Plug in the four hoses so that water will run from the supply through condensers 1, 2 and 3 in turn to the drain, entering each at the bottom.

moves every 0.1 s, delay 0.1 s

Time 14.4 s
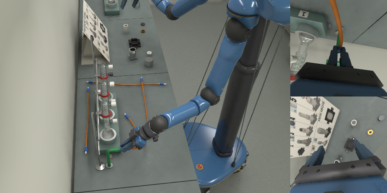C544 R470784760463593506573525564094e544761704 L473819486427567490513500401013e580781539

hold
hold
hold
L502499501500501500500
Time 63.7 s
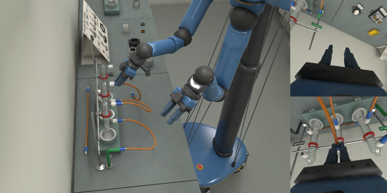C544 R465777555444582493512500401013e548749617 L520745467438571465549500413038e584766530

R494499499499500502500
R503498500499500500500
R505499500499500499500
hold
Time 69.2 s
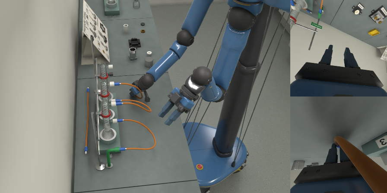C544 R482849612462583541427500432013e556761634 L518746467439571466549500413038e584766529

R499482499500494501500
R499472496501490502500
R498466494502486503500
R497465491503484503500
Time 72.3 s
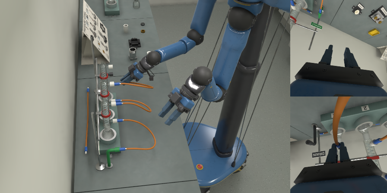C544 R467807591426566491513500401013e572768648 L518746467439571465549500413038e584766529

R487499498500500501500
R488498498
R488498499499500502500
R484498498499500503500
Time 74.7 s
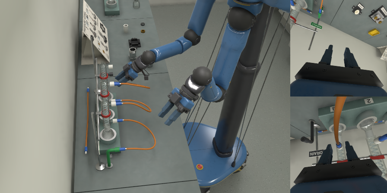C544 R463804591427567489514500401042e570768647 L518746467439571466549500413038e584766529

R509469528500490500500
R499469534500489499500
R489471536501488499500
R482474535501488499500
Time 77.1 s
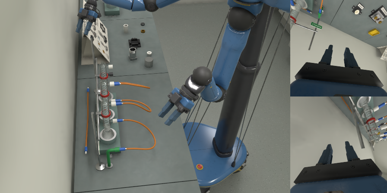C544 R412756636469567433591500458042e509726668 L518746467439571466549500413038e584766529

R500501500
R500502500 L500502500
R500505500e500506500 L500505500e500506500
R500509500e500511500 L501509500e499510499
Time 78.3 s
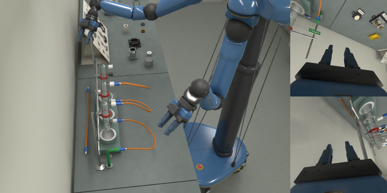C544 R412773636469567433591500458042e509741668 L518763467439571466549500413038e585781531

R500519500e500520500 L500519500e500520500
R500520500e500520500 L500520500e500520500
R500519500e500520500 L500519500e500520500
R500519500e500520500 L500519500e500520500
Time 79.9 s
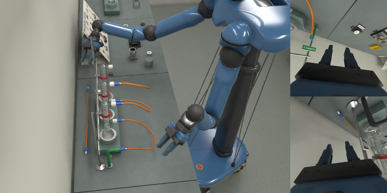C544 R412809636469567433591500458042e509777668 L518799467439571465549500413038e585817531

R501519500e501520500 L501519500e500520500
R500518500e500520500 L500518500e500520500
R500518500e500520500 L500518500e499520499
R500520500e500520500 L500519500e500520500
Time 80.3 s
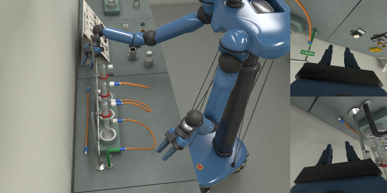C544 R412818636469567433591500458042e509786668 L518808467439571465549500413038e585826531

R500520500e500520500 L500520500e501520501
R500519500e500520500 L500520500e501520501
R500519501e500520500 L500519500e500520500
R500519501e500520500 L501519500e500520500
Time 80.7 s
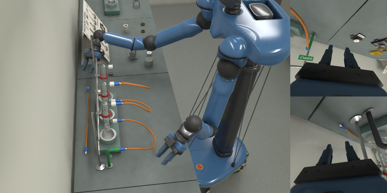C544 R412827636469567433591500458042e509795668 L518816467439571465549500413038e585835531

R500519500e500520500 L501519500e500520500
R500517500e500521500 L500518500e499520499
R501514500e500520500 L500514500e497519496
R501510500e500515500 L500510500e498514497
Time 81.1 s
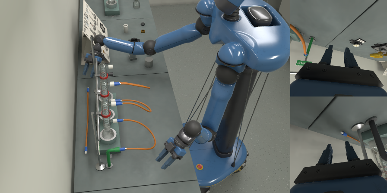C544 R412835636469567433591500458042e509803668 L518825467439571465549500413038e584844530

R500506500e500508500 L500506500e500507500
Le501503501
hold
hold
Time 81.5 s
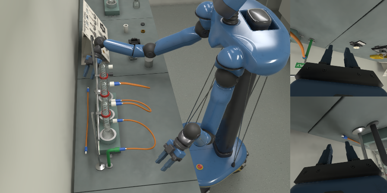C544 R412838636469567433591500458042e509808668 L518828467439571465549500413038e584848529

R500501500
hold
R500501499
R501504492
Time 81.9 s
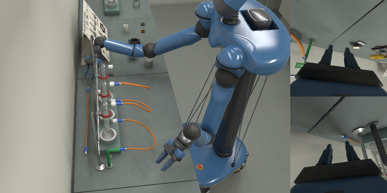C544 R412838636469567433591500458042e509807668 L518828467439571466549500413038e584847529

R502509483499499501500
R501514476
R500517474499499501500
R500517477
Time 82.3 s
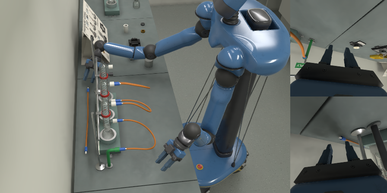C544 R412842629469566432591500459042e510809665 L518828467439571465549500413038e584847529

R499515483
R499511489 L501500501
R499507494
R499503497
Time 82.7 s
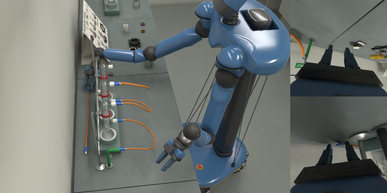C544 R412849621469566431591500460042e510809661 L518828467439571466549500413038e584848529

hold
R500500500
L500500500
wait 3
R500500501
hold
hold
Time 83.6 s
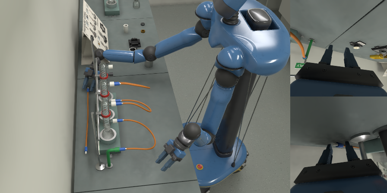C544 R411850620469566431591501459042e509808661 L518828467439571466549500413038e584848529

R500500501500500500460
R500500500500500500460
R500500500500500500460
R500500500500500500462
hold
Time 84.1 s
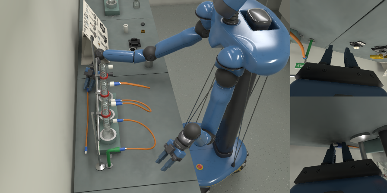C544 R411850620469565431591500459018e509808661 L518828467439571466549500413038e584848529

hold
R500499501
R503494507
R506489515501501500500
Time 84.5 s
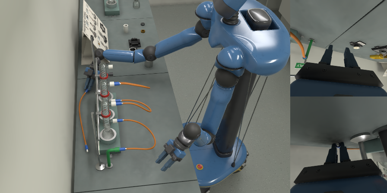C544 R411849621469566431591500460013e509808661 L518828467439571466549500413038e584848529

R509484525502503499500
R511481532504506497500
R510484534507510496500
R508489532508513495500
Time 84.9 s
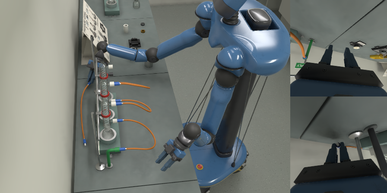C544 R416842635465571439587500451013e514816665 L518828467439571466549500413038e584848529

R508492529508514494500
R510493526507515494500
R512493524506515495500
R513494522506515495500
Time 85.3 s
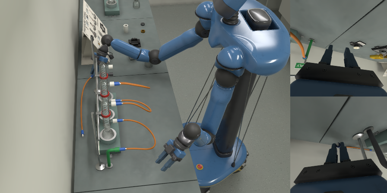C544 R420839645460579454575500434013e517819666 L518828467439571466549500413038e584848529

R511495519505514495500
R510496515503512495500
R508497511502509497500
R505498508502505498500
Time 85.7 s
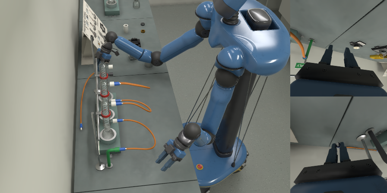C544 R424836653458585467561499420013e520823666 L518828467439571466549500413038e584848529

R503499504501502499500
hold
hold
R500500499500500500500
hold
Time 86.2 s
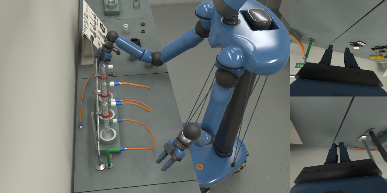C544 R425836655458585470558500419013e521823666 L518828467439571466549500413038e584848529

R500497500 L500498500
R500494500e499494500 L500494500e500495500
R500490500e500489500 L500490500e501490501
R500486500e500486500 L501486500e501486501
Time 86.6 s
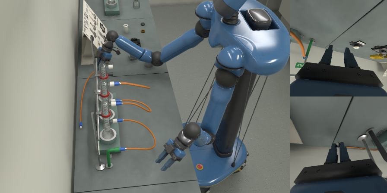C544 R425834655458586470558500419013e520821666 L518826467439571465549500413038e584845529

R501483500e500483500 L501483500e501483501
R501479500e500480500 L500479500e500480500
R500476500e499478500 L500476500e499479499
R500473501e498477500 L500473500e497478496
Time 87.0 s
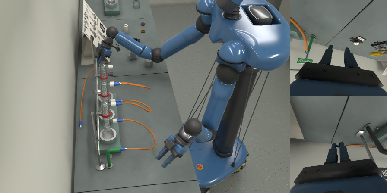C544 R425826655458585470558500419013e520812666 L518818467439571465549500413038e583836529

R500476500e499478500 L500476500e499479498
R500479500e499479500 L500479500e500480500
R500480500e500480500 L500480500e500480500
R500479500e500480500 L500479500e500480500
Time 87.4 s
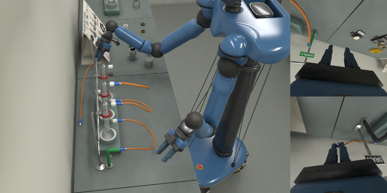C544 R425815655458585470558500419013e520802666 L518807467439571465549500413038e583827528

R501480500e500480500 L501481500e501480501
R501480500e500480500 L501480500e501480501
R500479500e500479500 L500479500e500480500
R500479500e500479500 L500480500e500480501
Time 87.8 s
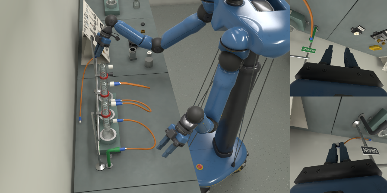C544 R425807655458586470558500419013e520796666 L518799467439571466549500413038e583820528

R500479500e500479500 L500479500e500480501
R500480500e500480500 L500480500e501480501
R500479500e500480500 L500479500e500480500
R501480500e500480500 L501480500e500480500
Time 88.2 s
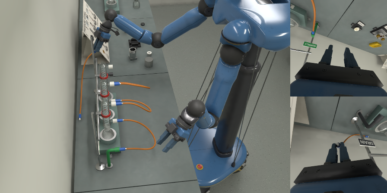C544 R425798655458585470558500419013e520786666 L518790467439571465549500413038e583811528

R501479500e500480500 L501479500e500480500
R500480501e500480500 L500480500e500480501
R500479501e500479500 L500479500e500480501
R500479500e500479500 L500479500e500480501
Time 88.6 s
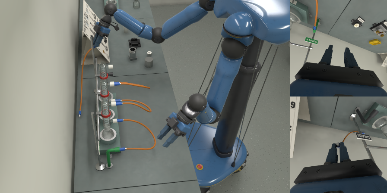C544 R425789655458585470558500419013e520777666 L518781467439571465549500413038e583802528

R500479500e500479500 L500479500e500480501
R500480500e500480500 L500480500e501480501
R501479500e500480500 L501479500e500480500
R501479500e500480500 L501479500e500480500
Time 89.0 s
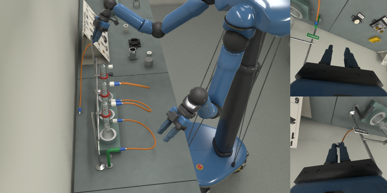C544 R425780655458585470558500419013e520768666 L518772467439571465549500413038e583792528

R500479500e500479500 L500479500e500480501
R500479500e500479500 L500480500e500480501
R500479500e500480500 L500480500e500480501
R500480500e500480500 L500480500e500480501
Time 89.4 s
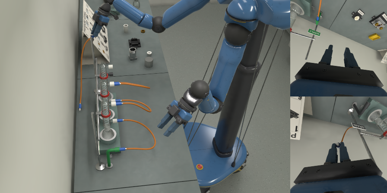C544 R425769655458585470558500419013e520756666 L518761467439571465549500413038e583781528

R500482500e501480500 L500481500e501481502
R501485500e502482500 L501485500e503482505
R501489500e502487500 L501489500e503487504
R500493500e500493500 L500493500e501493501
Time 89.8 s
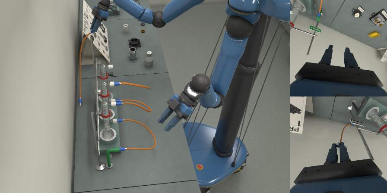C544 R425763655458586470558500419013e520750666 L518755467439571466549500413038e584774529

hold
hold
L500499500
hold
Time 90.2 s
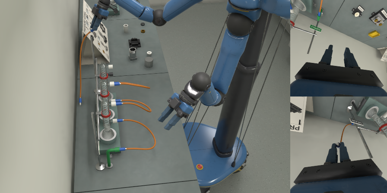C544 R425761655458586470558500419013e521748666 L518753467439571466549500413038e584773529

hold
R512498504500504500500
R525498509500508500500
R537500512500512500500
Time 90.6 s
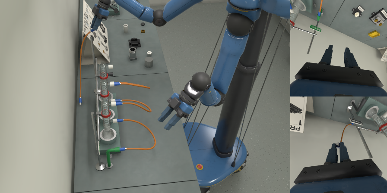C544 R429761656457585472554500416013e525752666 L518753467439571466549500413038e584773529

R545500514500514500500
R549502514500515499500
R549504512500515499500
R549506511500515499500
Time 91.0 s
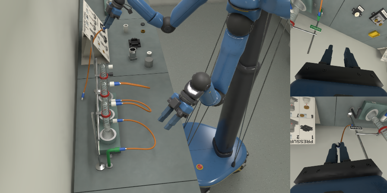C544 R446761661452585480538500407013e536761666 L518753467439571466549500413038e584773529

R549509509500515499500
R548512507500514499500
R548515505500514499500
R548518503500513499500
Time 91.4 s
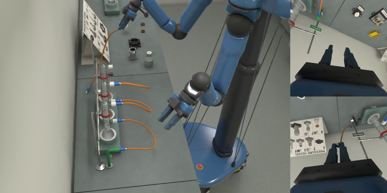C544 R470766666449586493514500401013e559773663 L518753467439571466549500413038e584773529

R547520500500512499500
R545523497500512499500
R542526494501511500500
R540529491501510500500
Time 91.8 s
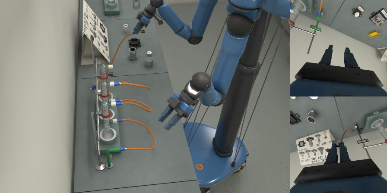C544 R488774665449586501496500400013e577777661 L518753467439571465549500413038e584773529

R538531489500509499500
R536532486499510499500
R533534484499511500500
R529535481500512500500
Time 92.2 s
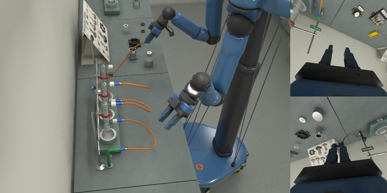C544 R505788660451587510481500402013e604776662 L518753467439571466549500413038e584773529

R525536477500512500500
R520536473500513501500
R515536471500514501500
R510535468499514500500
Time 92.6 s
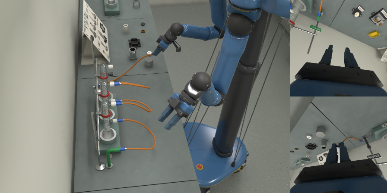C544 R517804650453586520462501407013e614773674 L518753467439571465549500413038e584773529

R505534465499515500500
R502534464500515501500
R499534465500514501500
R498534466500513501500
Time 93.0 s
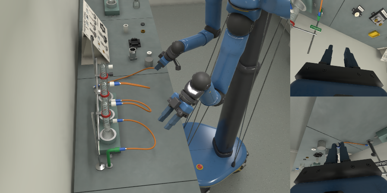C544 R520820636457585531443500418013e601775674 L518753467439571465549500413038e584773529

R499535467500513500500
R499536471500511500500
R499534477500509500500
R500530484499506500500
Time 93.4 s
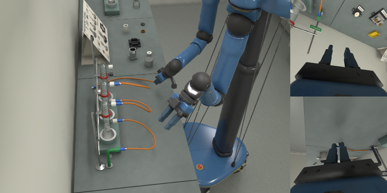C544 R519836621463584540428501431013e588777662 L518753467439571465549500413038e584773529

R501524491499503500500
R501517496500502500500
R500511498
hold
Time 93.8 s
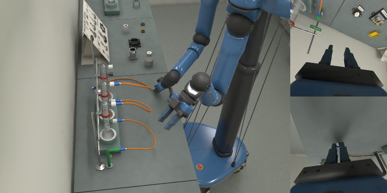C544 R519847616465584542423500436013e583777655 L518753467439571465549500413038e584773529

R500501500
hold
hold
R500500500499500500525
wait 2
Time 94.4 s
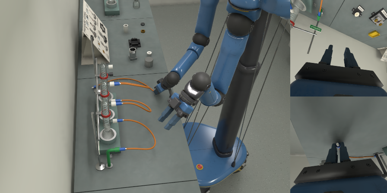C544 R519848616465584542423500436013e583777654 L518753467439571466549500413038e584773529

hold
hold
hold
R500499500500499500500
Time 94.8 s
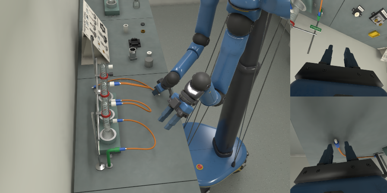C544 R519848616465584542423500436038e583777655 L518753467439571466549500413038e584773529

R499492500501496500500
R497485501501491500500
R496482501500486501500
R495483502500484501500
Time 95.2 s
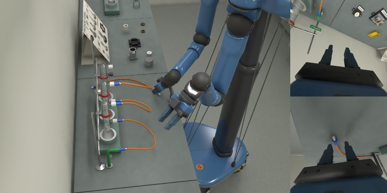C544 R518845616462584540428501431038e584777657 L518753467439571466549500413038e584773529

R494487502501482501500
R493491502501482501500
R493494502500482501500
R494497502500482501500
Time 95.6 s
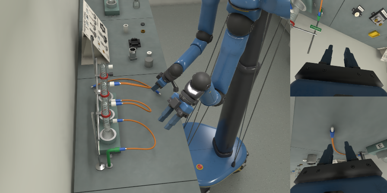C544 R515839617451583527452500412038e591777666 L518753467439571466549500413038e584773529

R495499502501482501500
R494500502501482501500
R494500501500482502500
R496501501500482502500
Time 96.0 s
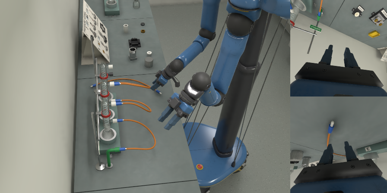C544 R512838618444582513478500402038e596776671 L518753467439571466549500413038e584773529

R496500501500482501500
R496500500500482501500
R497500500500482501500
R498500499500482502500
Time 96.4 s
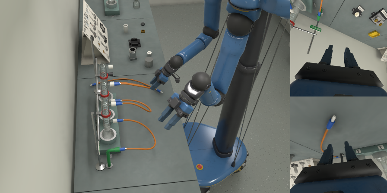C544 R511839618442581499503500400038e601775674 L518753467439571466549500413038e584773529

R499500499499482502500
R499500499499482501500
R500500499500482501500
R500500498500482501500
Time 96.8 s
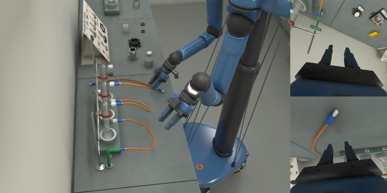C544 R510839617443580482530500405038e606774675 L518753467439571466549500413038e584773529

R500500497500482501500
R501500497499481501500
R502500498499481501500
R502499498499482502500
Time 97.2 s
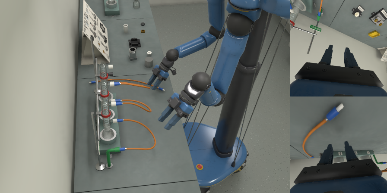C544 R510839616449579465556499417038e609774672 L518753467439571466549500413038e584773529

R502499498499482502500
R502500499500481501500
R502501499500481501500
R502501499499482501500
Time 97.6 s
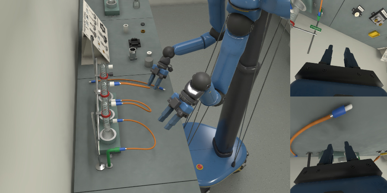C544 R511839616461577450579500438038e608775666 L518753467439571465549500413038e584773529

R502500500499482500500
R502500501499481500500
R502501502499481501500
R502501502499482501500
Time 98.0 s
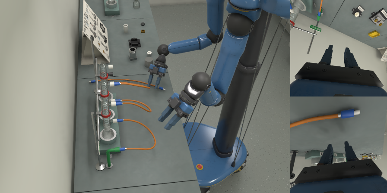C544 R512839616476576439593500463038e602776663 L518753467439571466549500413038e584773529

R502501503499482500500
R503501503499482500500
R503501503499482500500
R502501504499482500500
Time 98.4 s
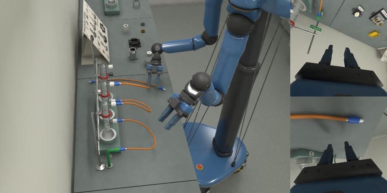C544 R513839617491575434599500487038e596777661 L518753467439571466549500413038e584773529

R502501504499482500500
R502501504499482499500
R502501505499482499500
R502501505499483500500
